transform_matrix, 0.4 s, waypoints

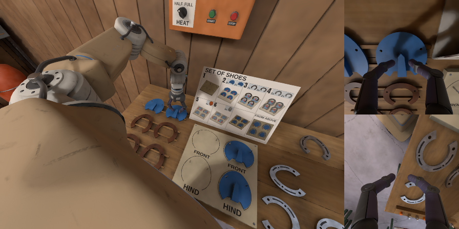R 310 -312 97, 0 0 -100, 73 68 0, 27, tips 0 -22 146, 0 21 146. L 406 415 37, 0 -1 -100, 47 -88 0, 30, tips 0 24 146, 0 -23 147. Base. Head 49 51. Camera 69 58 599, 41 48 -78, 76 -65 0
right matrix: -0.683 0.730 0.003 0.310 0.730 0.683 0.002 -0.312 -0.001 0.003 -1.000 0.097; gripper: 0.027; thumb: 0.000 -0.022 0.146; index: 0.000 0.021 0.146
left matrix: 0.881 0.472 0.000 0.406 0.472 -0.881 -0.005 0.415 -0.003 0.004 -1.000 0.037; gripper: 0.030; thumb: 0.000 0.024 0.146; index: 0.000 -0.023 0.147
base: 0.000 0.000 0.000
head: 0.863 0.887

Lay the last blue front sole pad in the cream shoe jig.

right matrix: -0.684 0.729 0.003 0.310 0.729 0.684 0.005 -0.313 0.002 0.005 -1.000 0.097; thumb: 0.000 -0.021 0.146
left matrix: 0.882 0.472 0.002 0.406 0.472 -0.882 -0.005 0.415 -0.001 0.006 -1.000 0.029; gripper: 0.028; thumb: 0.000 0.021 0.146; index: 0.000 -0.020 0.147
